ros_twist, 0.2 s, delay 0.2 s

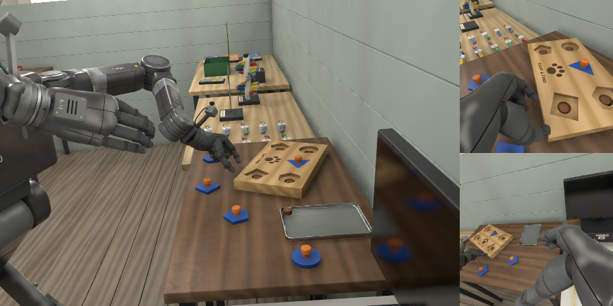R 460 -100 1174, -24 74 -63, 96 29 -2, 96, tips 15 -12 123, 21 106 124, 4 106 125, -13 107 122, -28 104 102. L 460 409 886, 55 4 -83, 7 -100 0, 29, tips 15 -17 125, 15 -77 125, 6 -43 74, -10 -41 65, -22 -39 59. Camera 878 -621 1377, -36 85 -38, 93 35 -8

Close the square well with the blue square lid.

right_twist: {linear: {x: -0.002, y: -0.001, z: 0.000}, angular: {x: 0.00, y: 0.00, z: 0.00}}
right_gripper: {position: 0.096}
right_thumb: {thumb_x: 0.000, thumb_y: 0.000, thumb_z: 0.000}
right_index: {index_x: 0.000, index_y: 0.000, index_z: 0.000}
right_middle: {middle_x: 0.000, middle_y: 0.000, middle_z: 0.000}
right_ring: {ring_x: 0.000, ring_y: 0.000, ring_z: 0.000}
right_little: {little_x: 0.000, little_y: 0.000, little_z: 0.000}
left_twist: {linear: {x: -0.115, y: -0.085, z: -0.021}, angular: {x: -0.03, y: 0.01, z: -0.23}}
left_gripper: {position: 0.028}
left_thumb: {thumb_x: 0.000, thumb_y: 0.000, thumb_z: 0.000}
left_index: {index_x: 0.000, index_y: 0.000, index_z: 0.000}
left_middle: {middle_x: 0.000, middle_y: 0.000, middle_z: 0.000}
left_ring: {ring_x: 0.000, ring_y: 0.000, ring_z: 0.000}
left_little: {little_x: 0.000, little_y: 0.000, little_z: 0.000}
